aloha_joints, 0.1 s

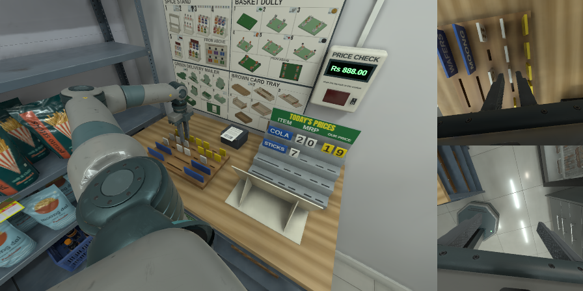R joints -15 130 20 118 -55 73 -145, 457 -390 351, 0 0 -100, 0 -100 0, 128. L joints 97 102 -108 89 -91 79 102, 333 773 79, 0 1 -100, 91 41 0, 27. Torso joints 765. Base. Head 57 41. Camera 98 73 639, 41 64 -65, 84 -54 0
[1.691, 1.773, -1.882, 1.545, -1.596, 1.374, 1.773, 0.21, -0.257, 2.272, 0.345, 2.064, -0.953, 1.281, -2.525, 1.00, 0.765, 0.000, 0.000, 0.000, 1.000, 0.708]

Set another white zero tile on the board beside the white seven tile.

[1.667, 1.760, -1.926, 1.534, -1.586, 1.307, 1.774, 0.21, -0.257, 2.272, 0.345, 2.064, -0.953, 1.280, -2.525, 1.00, 0.765, 0.000, 0.000, 0.000, 1.000, 0.708]
